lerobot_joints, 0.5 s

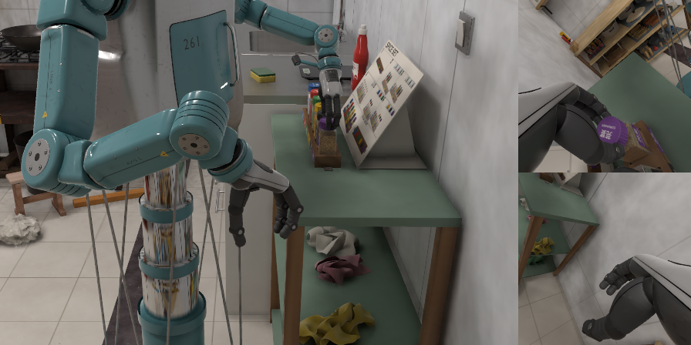R joints 17 33 4 103 65 -95 -47, 421 -309 213, 0 0 -100, 50 86 0, 54, tips 15 12 124, 21 81 126, 4 81 125. L joints -51 49 35 109 96 -59 -73, 213 442 123, 2 0 -100, -62 78 -1, 39, tips 15 -17 125, 21 -72 125, 4 -72 126. Torso joints 480. Base. Camera 806 -1019 680, -44 80 -41, 87 49 1
{"right_j1.pos": 17.4, "right_j2.pos": 33.4, "right_j3.pos": 3.9, "right_j4.pos": 102.5, "right_j5.pos": 65.3, "right_j6.pos": -94.6, "right_j7.pos": -46.8, "right_grip.pos": 56, "right_thumb_x.pos": 15.2, "right_thumb_y.pos": 12.1, "right_thumb_z.pos": 124.3, "right_index_x.pos": 21.2, "right_index_y.pos": 81.0, "right_index_z.pos": 125.6, "right_middle_x.pos": 4.0, "right_middle_y.pos": 81.4, "right_middle_z.pos": 125.3, "left_j1.pos": -51.5, "left_j2.pos": 49.0, "left_j3.pos": 35.0, "left_j4.pos": 108.8, "left_j5.pos": 95.8, "left_j6.pos": -59.0, "left_j7.pos": -73.2, "left_grip.pos": 41, "left_thumb_x.pos": 15.2, "left_thumb_y.pos": -17.5, "left_thumb_z.pos": 124.5, "left_index_x.pos": 21.0, "left_index_y.pos": -71.7, "left_index_z.pos": 125.5, "left_middle_x.pos": 4.0, "left_middle_y.pos": -71.9, "left_middle_z.pos": 125.5, "t1.pos": 480.0, "forward.pos": 0.0, "left.pos": 0.0, "turn_left.pos": 0.0}

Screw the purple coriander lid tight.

{"right_j1.pos": 17.4, "right_j2.pos": 33.5, "right_j3.pos": 4.0, "right_j4.pos": 102.7, "right_j5.pos": 65.4, "right_j6.pos": -94.7, "right_j7.pos": -46.7, "right_grip.pos": 56, "right_thumb_x.pos": 15.2, "right_thumb_y.pos": 12.7, "right_thumb_z.pos": 124.5, "right_index_x.pos": 21.1, "right_index_y.pos": 81.2, "right_index_z.pos": 125.6, "right_middle_x.pos": 4.1, "right_middle_y.pos": 80.9, "right_middle_z.pos": 125.4, "left_j1.pos": -22.1, "left_j2.pos": 70.3, "left_j3.pos": 1.1, "left_j4.pos": 95.1, "left_j5.pos": 102.5, "left_j6.pos": -86.8, "left_j7.pos": -121.8, "left_grip.pos": 25, "left_thumb_x.pos": 15.8, "left_thumb_y.pos": -35.5, "left_thumb_z.pos": 121.3, "left_index_x.pos": 20.3, "left_index_y.pos": -60.6, "left_index_z.pos": 123.2, "left_middle_x.pos": 4.7, "left_middle_y.pos": -64.4, "left_middle_z.pos": 123.6, "t1.pos": 479.3, "forward.pos": 0.0, "left.pos": 0.2, "turn_left.pos": 0.0}
